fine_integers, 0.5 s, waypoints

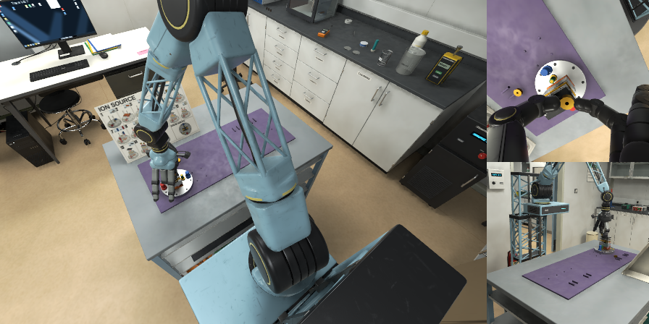R 610 91 125, 0 0 -100, -76 65 0, 21, tips 0 -25 158, 30 121 160, 0 20 159, -30 123 158. Base. Camera 0 159 914, 49 -36 -80, -59 -81 0
61024,9110,12529,13063,-28569,43,2122,0,-2451,15775,3034,12121,16014,0,2002,15949,-3034,12349,15787,0,0,0

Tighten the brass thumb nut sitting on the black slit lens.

61265,9068,12437,-4282,-31115,-5,355,0,-1725,15538,3034,10952,16942,0,1106,15598,-3034,10828,16871,-3,2,-1
